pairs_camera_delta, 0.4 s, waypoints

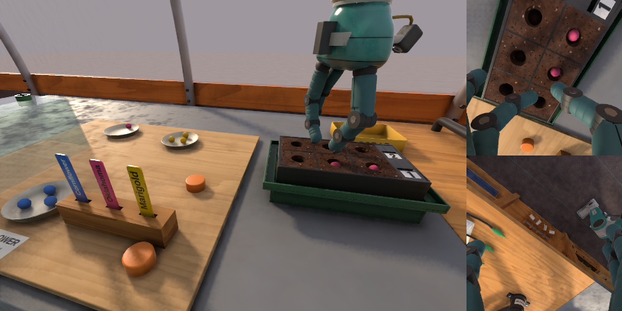R 516 79 -180, 0 88 48, -89 22 -40, 126, tips 0 -75 146, 12 74 147, -12 74 147. L 133 -26 286, 0 88 48, 16 47 -87, 40, tips 0 16 145, 12 -69 147, -12 -14 146. Base. Head 18 29. Camera 207, 0 -88 -48

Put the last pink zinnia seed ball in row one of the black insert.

R: position x=+0 y=+0 z=+0 thumb thumb_x=+0 thumb_y=+0 thumb_z=+0 index index_x=+0 index_y=+0 index_z=+0 middle middle_x=+0 middle_y=+0 middle_z=+0 | L: position x=-135 y=-40 z=+67 rotation rx=-0.2 ry=+5.5 rz=+3.2 grip=+1 thumb thumb_x=+0 thumb_y=+0 thumb_z=+0 index index_x=+0 index_y=+1 index_z=+0 middle middle_x=+0 middle_y=+0 middle_z=+0 | base forward=+0 left=+0 turn_left=+0.0 | head pan=-0.1 tilt=-0.1
